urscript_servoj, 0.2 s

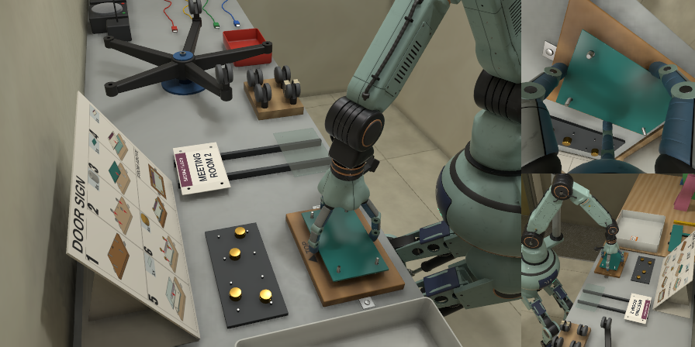R joints -43 19 116 -12 37 -64, 294 288 41, 0 -1 -100, -43 90 -1, 122, tips 0 -68 148, 61 34 147, -61 34 147. Torso joints 189. Base. Camera 330 965 724, 14 -76 -64, -98 -18 1
servoj([-0.7426, 0.3381, 2.0310, -0.2144, 0.6517, -1.1135])
rq_move(36)
set_thumb([0.000, -0.068, 0.148])
set_index([0.061, 0.034, 0.147])
set_middle([-0.061, 0.034, 0.147])
set_torso([0.189])
set_base([0.000, 0.000, 0.0000])

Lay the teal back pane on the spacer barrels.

servoj([-0.7420, 0.3404, 2.0316, -0.2142, 0.6483, -1.1136])
rq_move(63)
set_thumb([0.000, -0.067, 0.148])
set_index([0.058, 0.033, 0.147])
set_middle([-0.058, 0.033, 0.147])
